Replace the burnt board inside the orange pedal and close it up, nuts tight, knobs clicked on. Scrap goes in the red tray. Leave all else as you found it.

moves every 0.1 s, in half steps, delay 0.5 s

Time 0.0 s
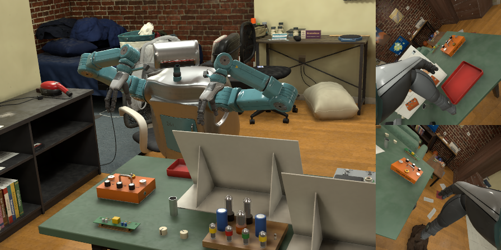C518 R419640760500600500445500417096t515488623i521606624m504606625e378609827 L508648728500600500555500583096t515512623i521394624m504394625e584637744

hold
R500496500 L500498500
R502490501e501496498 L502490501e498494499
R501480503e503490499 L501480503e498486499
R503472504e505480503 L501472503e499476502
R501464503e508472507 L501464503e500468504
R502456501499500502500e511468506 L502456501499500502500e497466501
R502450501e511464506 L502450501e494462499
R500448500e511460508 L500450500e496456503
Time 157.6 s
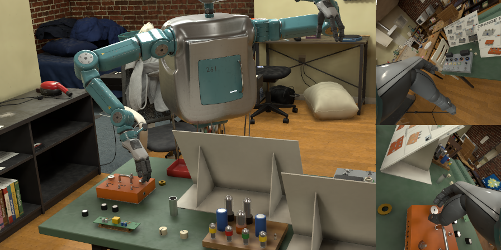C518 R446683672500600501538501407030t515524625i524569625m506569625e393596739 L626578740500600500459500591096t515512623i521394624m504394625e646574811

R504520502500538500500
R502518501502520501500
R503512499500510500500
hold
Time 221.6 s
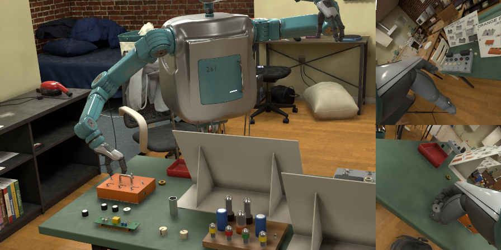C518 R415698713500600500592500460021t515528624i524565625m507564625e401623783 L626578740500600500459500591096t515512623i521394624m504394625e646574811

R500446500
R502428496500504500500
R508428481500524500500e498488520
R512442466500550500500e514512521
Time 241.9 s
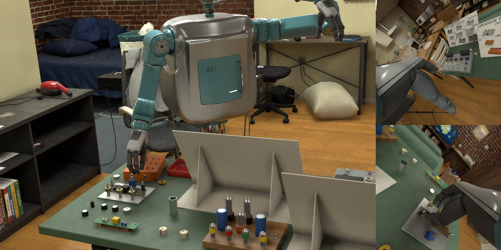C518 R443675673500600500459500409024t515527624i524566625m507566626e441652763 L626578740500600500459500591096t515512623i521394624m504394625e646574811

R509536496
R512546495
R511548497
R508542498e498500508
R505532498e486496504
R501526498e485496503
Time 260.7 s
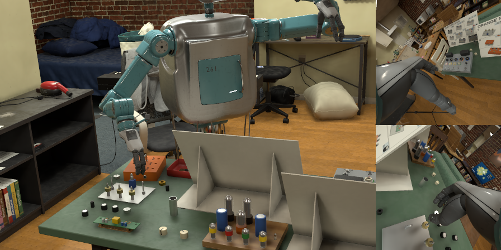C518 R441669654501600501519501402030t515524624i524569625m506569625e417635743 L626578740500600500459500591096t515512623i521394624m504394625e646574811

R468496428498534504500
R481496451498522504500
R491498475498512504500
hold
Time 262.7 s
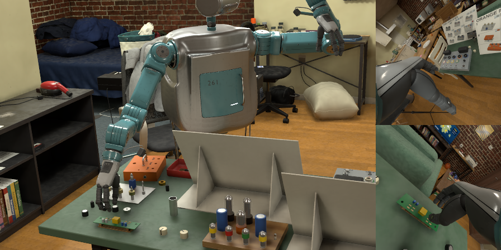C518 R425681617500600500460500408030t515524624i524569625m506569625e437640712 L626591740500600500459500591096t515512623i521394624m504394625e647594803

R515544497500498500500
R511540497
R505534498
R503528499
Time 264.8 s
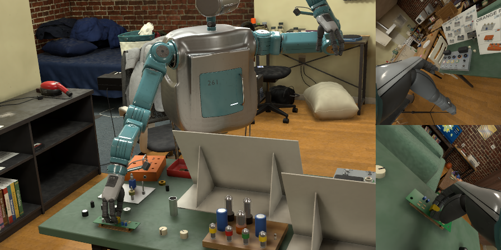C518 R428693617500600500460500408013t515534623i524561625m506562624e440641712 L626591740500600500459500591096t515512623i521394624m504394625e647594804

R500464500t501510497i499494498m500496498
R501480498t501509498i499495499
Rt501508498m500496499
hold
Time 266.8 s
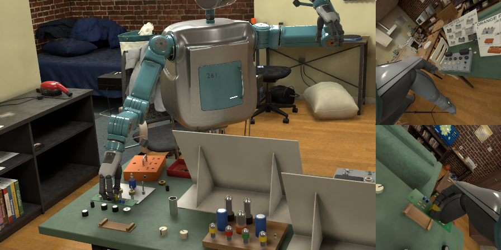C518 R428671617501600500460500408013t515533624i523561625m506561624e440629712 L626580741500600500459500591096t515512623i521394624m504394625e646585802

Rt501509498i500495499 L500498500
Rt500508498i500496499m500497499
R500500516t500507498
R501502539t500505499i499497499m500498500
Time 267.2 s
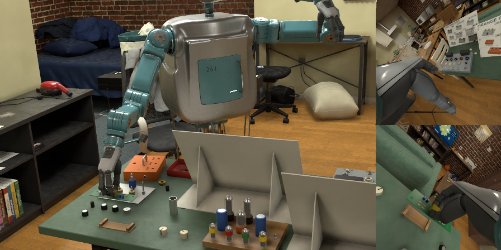C518 R428669617500600500460500408013t515533624i523561625m506561625e441625712 L626579740500600500459500591096t515512623i521394624m504394625e645582803

R500506564499502502500t500504499i499498499m500499499
R500506580t500503499m500499499
R500508589t500502499i500499499
R500508589502502501500t501503499i500498500
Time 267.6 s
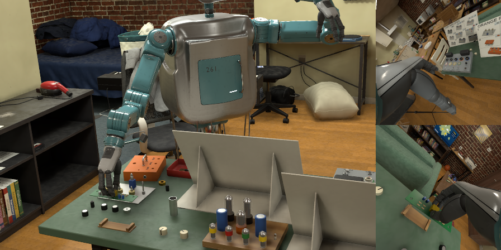C518 R428669618500600500460500408014t515533624i524561625m506562625e440627713 L626578740500600500459500591096t515512623i521394624m504394625e645582803

R500508589t501508498i500496499m500497499
R499508586500502500500t501513496i499493498m500495498
R501510587500502500500t501514496m500494498
R500508589500504500500t501513496
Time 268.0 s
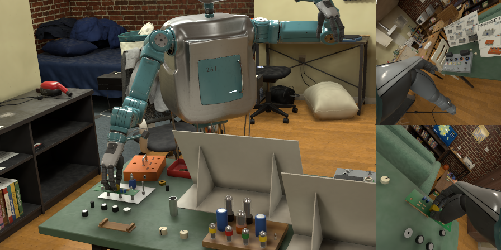C518 R428670634499600499460499409015t515532624i523562625m506562624e435638728 L626578740500600500459500591096t515512623i521394624m504394625e645582803

R500510589t502511497
R499512586t501510497
R498518570t501509498i499495499m499495499
R499526547502502501500t501508498m499496499
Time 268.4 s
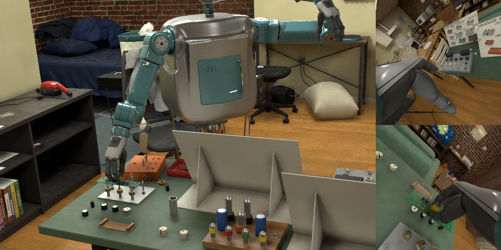C518 R428672650499600498459498409014t515533624i524561625m506562624e433644741 L626578740500600500459500591096t515512623i521394624m504394625e645582803

R500522525t501507498i499496499m500497499
R501510510t501506499i500497499m500498499
Rt501504499i500498499m500499499
Rt500502499
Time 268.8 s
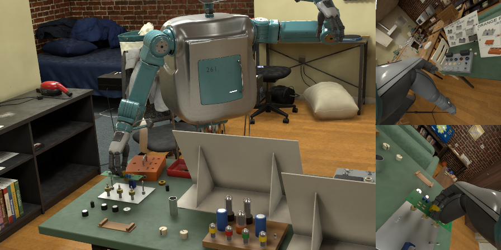C518 R427675670499600498457497410014t515533624i524561625m506562625e431649763 L626578740500600500459500591096t515512623i521394624m504394625e645582803

Ri500499500m500499500
hold
Rt501507498i500497499m500498499
Rt501509498i499495498m500496498
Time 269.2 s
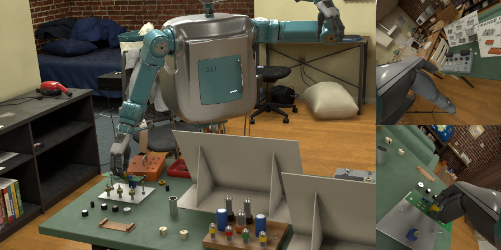C518 R428678674498600498456498410015t515532624i524561625m506562625e432649766 L626578740500600500459500591096t515512623i521394624m504394625e645582803

hold
Rt501510497i499495498m500495498
Rt501511497
Rt501510497
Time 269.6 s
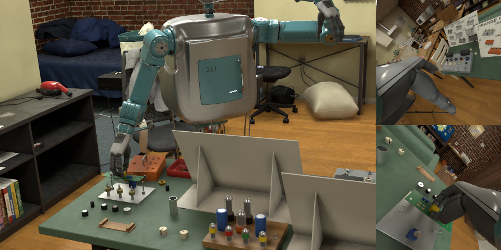C518 R428678673498600499456498410015t515532624i524561626m506562625e432649766 L626578740500600500459500591096t515512623i521394624m504394625e645582803

hold
R503506504
R504512509
R506514515
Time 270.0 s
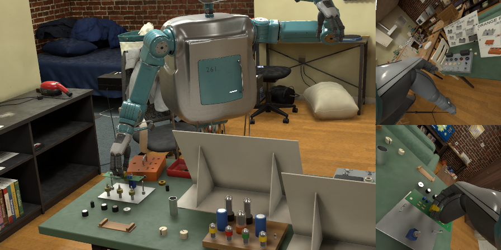C518 R428678673498600499456498410014t515533624i524561625m506562625e432649766 L626578740500600500459500591096t515512623i521394624m504394625e645582803

R507514513
R504514509
R501512503
R500512500
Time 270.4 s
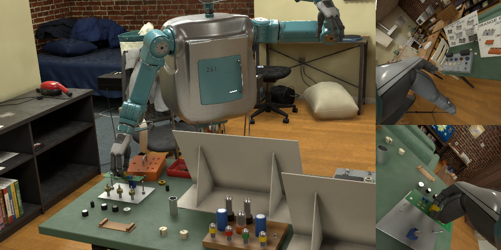C518 R428679674498600499456498410014t515533624i524561625m507562625e432649767 L626578740500600500459500591096t515512623i521394624m504394625e645582803

R500512500
R500508500
hold
R500500500
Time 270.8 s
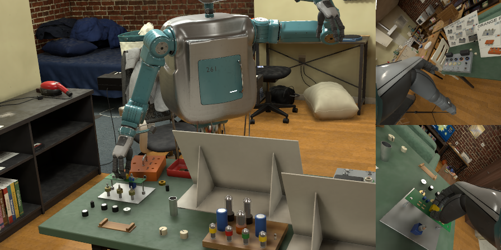C518 R429682676498600499456498410014t515533624i524561625m507562625e433650770 L626578740500600500459500591096t515512623i521394624m504394625e645582803

hold
hold
R500512500
R500524500
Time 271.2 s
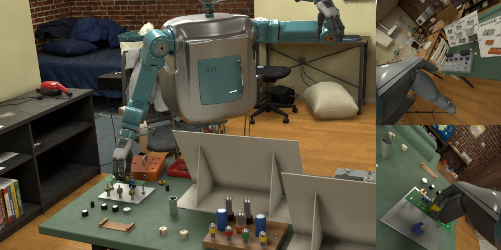C518 R429684676498600499456498410014t515533624i524561625m507562625e434650770 L626578740500600500459500591096t515512623i521394624m504394625e645582803

R500528500
R500526500
R500522500
R500516500
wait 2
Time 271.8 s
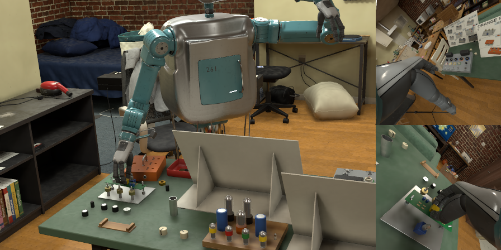C518 R429687676498600499456498410014t515533624i524561625m507562624e435650771 L626578740500600500459500591096t515512623i521394624m504394625e645582803

R500500500
hold
Rt501508498i499495499
R500500500500498500500t500503500i500498500m500499500
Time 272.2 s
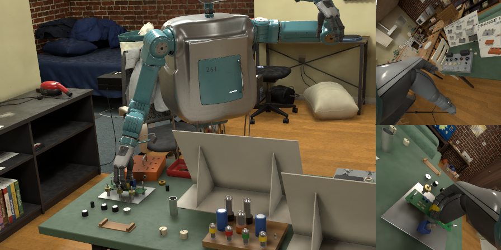C518 R429691676498600499456498410014t515533624i524561625m507562624e435650771 L626578740500600500459500591096t515512623i521394624m504394625e645582803

Rt500499500i500501500m500501500
Rt500499500i500502500m500502500
R500498500500502500500t500499500i500502500m500503500
R500496500t500499500i500502500
R500492500m500502500
R500484500t500499500
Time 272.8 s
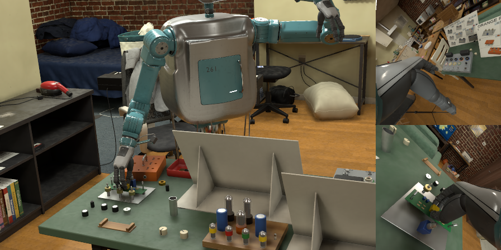C518 R429691676498600498457498410015t515532624i524561625m507562625e435650772 L626578740500600500459500591096t515512623i521394624m504394625e645582803

R500476500
R500464500t500498500i500501500
R503456499i500502500m500501500
R515446501t500498500m500501501
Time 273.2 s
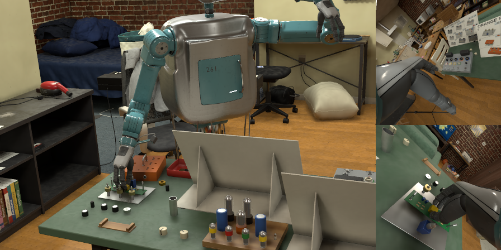C518 R429690676498600498456498410019t515530624i524564625m507565625e435650772 L626578740500600500459500591096t515512623i521394624m504394625e645582803

R532444504
R560462507501498498500e512506486
R581486510503496499500e525510491
R590498510
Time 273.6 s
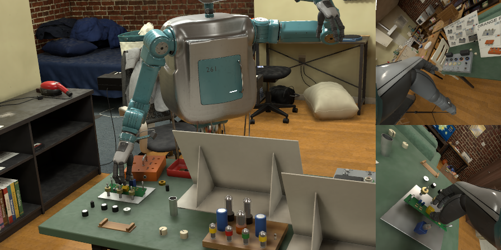C518 R429684676498600498456498410021t515529624i524565625m507565625e434650770 L626578740500600500459500591096t515512623i521394624m504394625e645582803

R593500509501498498500e530508491
R590508510501496498500e515504490
R578518511503496499500e519504494
R555534507e513504500
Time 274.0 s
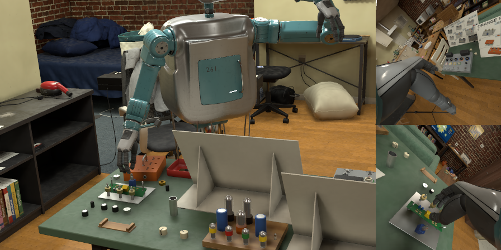C518 R438675677499600499457498410024t515528624i524566625m507566625e437651768 L626578740500600500459500591096t515512623i521394624m504394625e645582803

R532548504e490498501
R513548500e484496505
R504538500e492498507
R499522502e496500507
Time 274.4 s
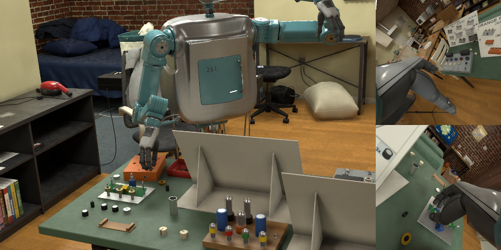C518 R457676680499600499459499409024t515528624i524566625m507566625e443653766 L626578740500600500459500591096t515512623i521394624m504394625e645582803

Re498500504
hold
hold
hold
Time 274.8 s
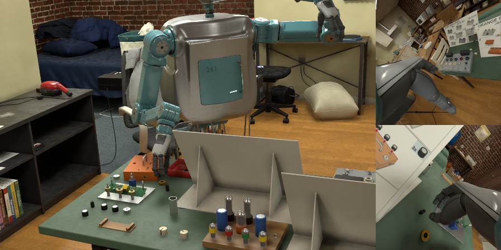C518 R464685680499600500460500409024t515528624i524566625m507566625e441653767 L626578740500600500459500591096t515512623i521394624m504394625e645582803

hold
hold
R509514496
R516528495
R514534496
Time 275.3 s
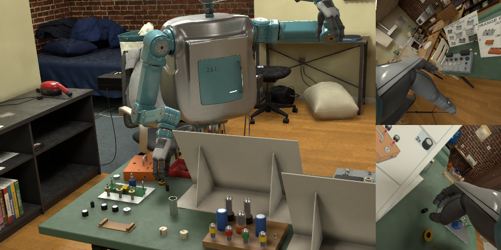C518 R464687681499600500460500408024t515528624i524566625m507566625e441653768 L626578740500600500459500591096t515512623i521394624m504394625e645582803

R508530498
R504526497
R503524499
hold
R499504502
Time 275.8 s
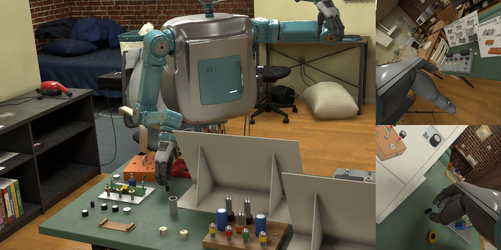C518 R466692680499600500460500408024t515528624i524566625m507566625e443653767 L626578740500600500459500591096t515512623i521394624m504394625e645582803

hold
hold
R500500500t500503500i500498500m500497500
Rt500505500i500496500m500495500
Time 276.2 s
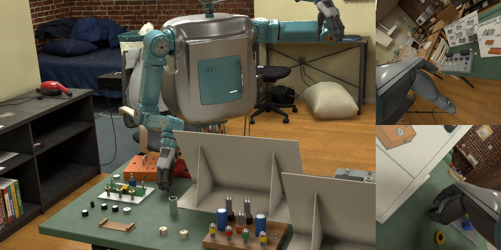C518 R467696680499600500460500409024t515528624i524566625m507566625e444653768 L626578740500600500459500591096t515512623i521394624m504394625e645582803

Rt500505500i500496500m500494500
Rt500504500i500495500m500494500
Rt500504500i500495500m500494500
Rt500504500i500495500m500494500
Rt500504500i500495500m500494500
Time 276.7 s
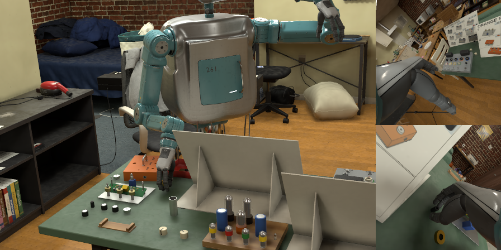C518 R466696680499600500460500408019t515530624i524564625m507564626e444653768 L626578740500600500459500591096t515512623i521394624m504394625e645582803

Rt500502500i500495500m500496499
Rt500499500i500495500m500500499
Rt500503499i499499500m500497499
Rt500508498i499499499m499496499
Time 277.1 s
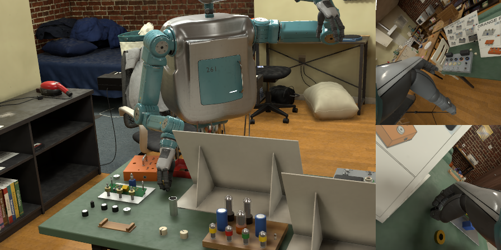C518 R466696680499600500460500408008t515535624i524559625m507557626e444653768 L626578740500600500459500591096t515512623i521394624m504394625e645582803

Rt501509498
Ri499498499m499496498
R500494500i499496499m500495498
R500488500t500507498
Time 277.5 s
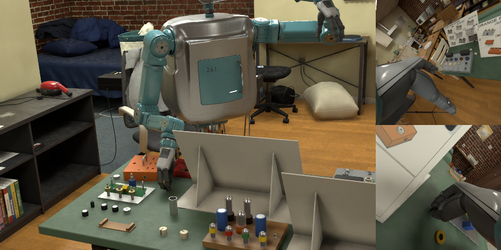C518 R466696680499600500460500408006t515534625i524555626m507555626e444653768 L626578740500600500459500591096t515512623i521394624m504394625e645582803

R501478498
R501470498
R500470500
R500474500
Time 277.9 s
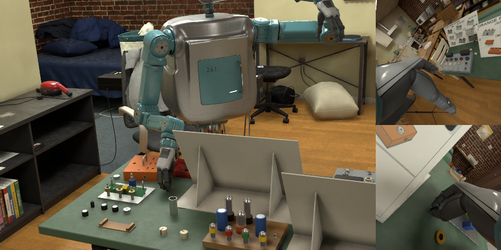C518 R466696680499600500460500408004t516536625i524556626m506554626e444653768 L626578740500600500459500591096t515512623i521394624m504394625e645582803

R500484500
hold
hold
hold
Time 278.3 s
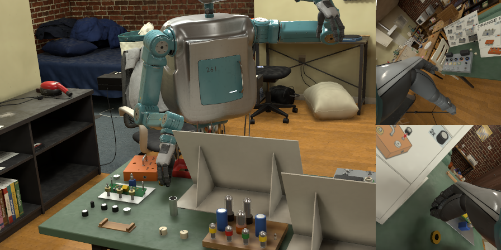C518 R466690680499600500460500408004t516536625i524556626m506554626e444653767 L626578740500600500459500591096t515512623i521394624m504394625e645582803

hold
R500480500
R498460499
R489444496
R475440491e481494476
R450456484t499507498m500496498e467488477
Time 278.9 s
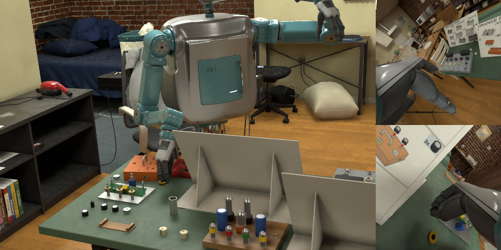C518 R466688680499600500460500408004t516536625i524556626m506554626e444653767 L626578740500600500459500591096t515512623i521394624m504394625e645582803

R427480476
R419498474
R422506476500502500500
R443516483t499509497i499496498
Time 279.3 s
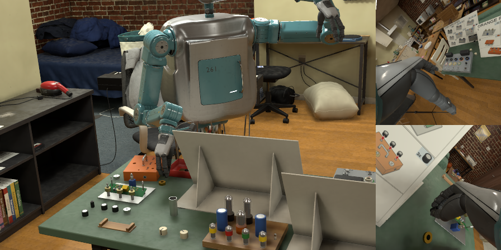C518 R465679679499600500460500408004t516536625i524556626m506554626e442653763 L626578740500600500459500591096t515512623i521394624m504394625e645582803

R466522491t499507498i499497499
R484516496
hold
hold
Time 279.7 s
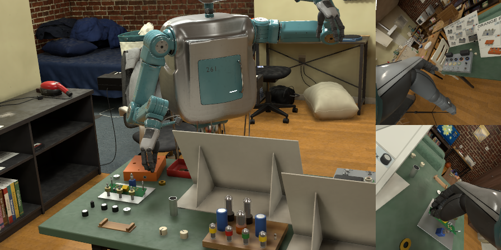C518 R450675674499600500460500409004t515536625i524556626m507554626e434650761 L626578740500600500459500591096t515512623i521394624m504394625e645582803

hold
hold
hold
hold
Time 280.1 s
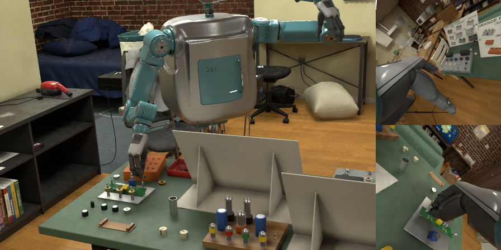C518 R443679672499600500459500409004t515536625i524556626m507554626e432649762 L626578740500600500459500591096t515512623i521394624m504394625e645582803

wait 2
R506506497
R510512494
R509512496
R504512497
R500512500
R500510500
